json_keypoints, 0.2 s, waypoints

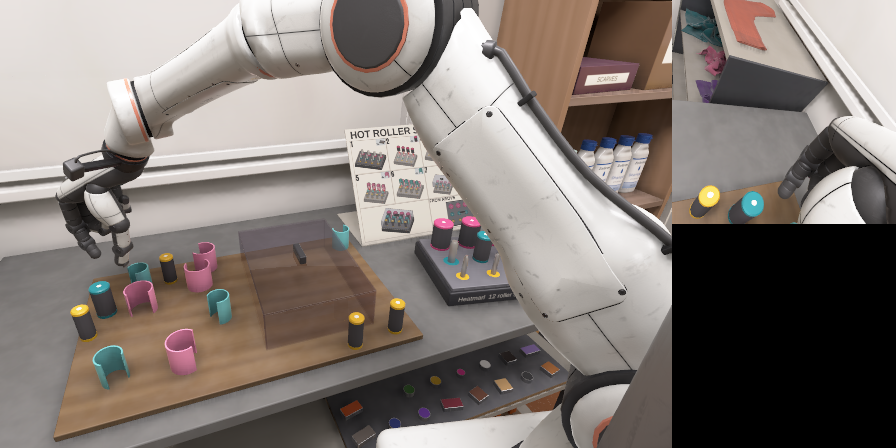R 537 601 148, -2 -1 -100, 50 87 -2, 24, tips 21 35 176, 22 99 178, 9 62 105, -14 57 94, -30 55 85. Base. Camera -115 283 540, 87 -12 -47, -13 -99 2
{"arm": {"points": [539.4, 602.7, 267.9, 526.5, 582.1, 148.3, 548.3, 620.3, 147.5], "thumb": [21.3, 35.0, 176.5], "index": [21.6, 99.1, 178.0], "middle": [8.9, 61.5, 105.1], "ring": [-14.0, 57.3, 93.6], "little": [-30.0, 55.4, 84.7]}, "base": [0.0, 0.0, 0.000]}

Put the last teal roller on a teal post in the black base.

{"arm": {"points": [537.5, 628.1, 252.3, 525.4, 609.0, 132.4, 547.4, 647.2, 132.2], "thumb": [21.4, 35.1, 176.5], "index": [21.4, 98.4, 177.9], "middle": [8.6, 62.0, 105.9], "ring": [-14.1, 57.4, 93.7], "little": [-30.4, 55.2, 84.8]}}
